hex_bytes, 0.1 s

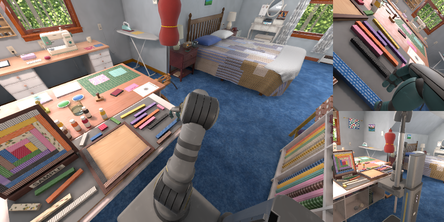R 53 603 555, 0 100 0, -73 0 68, 28, tips 13 19 104, 20 60 106, 6 60 105. Base. Camera 670, 0 69 72, 100 0 0

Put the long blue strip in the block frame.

8098017FD800800800A6F8008008008008008008008008007FA8E2803
